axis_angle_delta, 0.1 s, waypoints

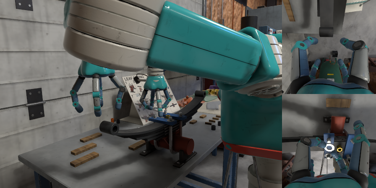R 377 63 185, 0 1 -100, -78 -63 0, 21, tips 0 -18 111, 79 0 121, 0 17 111, -80 0 120. L 376 367 262, -1 -1 -100, -78 -63 1, 77, tips 0 45 123, 45 0 123, 0 -45 123, -45 0 123. Base. Camera 18 755 381, 51 -84 -17, -86 -52 -3

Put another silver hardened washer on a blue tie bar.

right position: 0.6 0.1 -1.3; rotation: 0.12 0.02 0.99 0.8; gripper: 0.7; thumb: 0.0 0.4 -0.2; index: 0.0 0.0 0.0; middle: 0.0 -0.4 -0.3; ring: 0.0 0.0 0.0
left position: 0.0 0.0 0.1; rotation: 0.99 0.02 -0.16 0.4; gripper: 7.7; thumb: 0.0 0.0 0.0; index: 0.0 0.0 0.0; middle: 0.0 0.0 0.0; ring: 0.0 0.0 0.0
base: 0.0 0.0 0.1
